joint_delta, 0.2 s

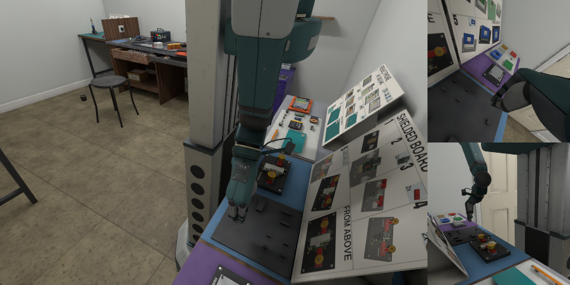R joints 81 76 134 -68 11, 127 -306 67, 11 -1 -99, 0 -100 1, 0, tips 15 41 124, 17 52 126, 7 44 65. Torso joints 908. Base. Camera 187 -600 483, -35 73 -58, 89 46 4

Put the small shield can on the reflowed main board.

R496482503515503500t501507498i501493498m500500500 B500500500
